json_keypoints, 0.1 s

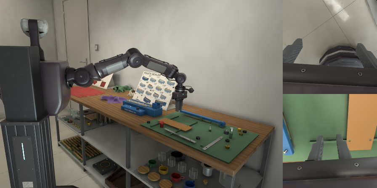R 214 -806 850, 0 0 -100, -66 75 0, 26. L 554 185 648, 0 0 -100, 0 -100 0, 110. Base. Camera -961 -468 1237, 97 -7 -23, -7 -100 2
{"right": {"points": [214.8, -806.7, 969.8, 229.6, -823.7, 849.8, 199.4, -789.2, 849.9]}, "left": {"points": [554.3, 184.9, 768.4, 554.1, 120.1, 648.3, 554.1, 250.1, 648.5]}, "base": [0.0, 0.0, 0.000]}

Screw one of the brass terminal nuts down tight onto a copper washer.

{"right": {"points": [202.6, -818.5, 964.2, 217.2, -835.9, 844.2, 187.4, -801.8, 844.2]}, "left": {"points": [554.4, 184.9, 768.1, 554.2, 120.2, 648.0, 554.1, 250.2, 648.3]}, "base": [-0.1, -0.1, 0.000]}
